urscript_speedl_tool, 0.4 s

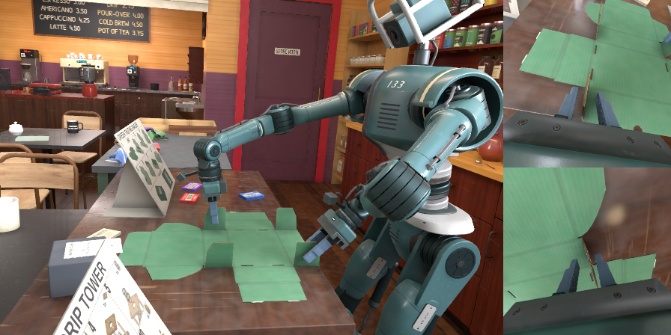R -87 419 1069, 13 99 5, -13 -3 99, 31. L 162 424 872, -71 70 -10, -14 0 99, 34. Base. Camera 462, 1 24 97, 100 -6 0

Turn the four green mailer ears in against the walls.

speedl(in_tool([0.000, 0.000, 0.000, 0.00, 0.00, 0.00]), a=5) # right
rq_move(255) # right
speedl(in_tool([0.000, 0.000, 0.000, 0.00, 0.00, 0.00]), a=5) # left
rq_move(255) # left
set_base([0.000, 0.000, 0.000])
